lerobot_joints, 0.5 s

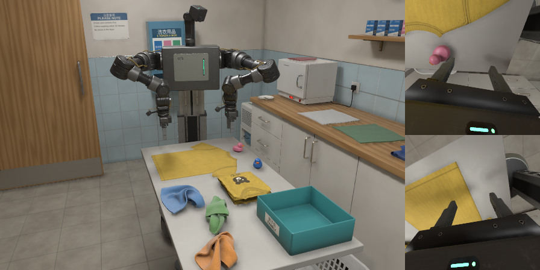R joints 95 20 -125 127 -60 -15 96, 373 -174 911, 0 0 -100, -100 -9 1, 76. L joints 88 27 -122 143 -70 -27 115, 300 222 910, 0 0 -100, -100 -7 0, 79. Torso joints 816. Base. Camera 2124 -52 1533, -94 5 -34, 6 100 -2
{"right_j1.pos": 94.9, "right_j2.pos": 20.1, "right_j3.pos": -124.7, "right_j4.pos": 127.2, "right_j5.pos": -60.2, "right_j6.pos": -15.0, "right_j7.pos": 96.4, "right_grip.pos": 69, "left_j1.pos": 87.9, "left_j2.pos": 27.4, "left_j3.pos": -121.9, "left_j4.pos": 142.6, "left_j5.pos": -70.1, "left_j6.pos": -27.0, "left_j7.pos": 115.3, "left_grip.pos": 72, "t1.pos": 815.7, "forward.pos": 0.0, "left.pos": 0.0, "turn_left.pos": 0.0}

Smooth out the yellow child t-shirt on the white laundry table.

{"right_j1.pos": 91.5, "right_j2.pos": 26.4, "right_j3.pos": -125.7, "right_j4.pos": 120.5, "right_j5.pos": -58.2, "right_j6.pos": -15.6, "right_j7.pos": 79.6, "right_grip.pos": 51, "left_j1.pos": 83.8, "left_j2.pos": 8.5, "left_j3.pos": -122.5, "left_j4.pos": 138.3, "left_j5.pos": -71.2, "left_j6.pos": -28.9, "left_j7.pos": 135.2, "left_grip.pos": 56, "t1.pos": 815.0, "forward.pos": 0.1, "left.pos": 0.0, "turn_left.pos": 0.0}
